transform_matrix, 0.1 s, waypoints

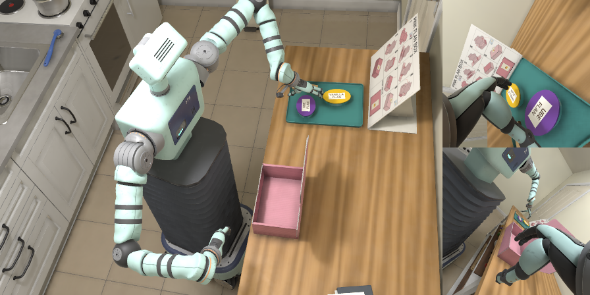R 361 -322 1052, -2 26 -97, -8 96 26, 69, tips 12 -2 104, 18 80 106, 3 80 105. L 360 440 961, -7 23 -97, -95 -30 0, 81, tips 12 27 94, 17 -104 95, 4 -104 96. Base. Camera 802 -784 2454, -36 47 -81, 88 45 -13
right matrix: -0.997 -0.080 -0.021 0.361 -0.082 0.963 0.256 -0.322 0.000 0.257 -0.967 1.052; gripper: 0.069; thumb: 0.012 -0.002 0.104; index: 0.018 0.080 0.106; middle: 0.003 0.080 0.105
left matrix: 0.289 -0.955 -0.073 0.360 -0.927 -0.298 0.229 0.440 -0.240 0.001 -0.971 0.961; gripper: 0.081; thumb: 0.012 0.027 0.094; index: 0.017 -0.104 0.095; middle: 0.004 -0.104 0.096
base: 0.000 0.000 0.000

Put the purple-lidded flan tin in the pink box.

right matrix: -0.997 -0.079 -0.023 0.362 -0.082 0.964 0.251 -0.321 0.002 0.252 -0.968 1.052; thumb: 0.013 -0.002 0.104; index: 0.018 0.080 0.105
left matrix: 0.306 -0.949 -0.072 0.361 -0.922 -0.314 0.225 0.446 -0.236 -0.003 -0.972 0.928; thumb: 0.012 0.018 0.099; index: 0.017 -0.093 0.101; middle: 0.004 -0.096 0.101
base: 0.000 0.000 -0.001
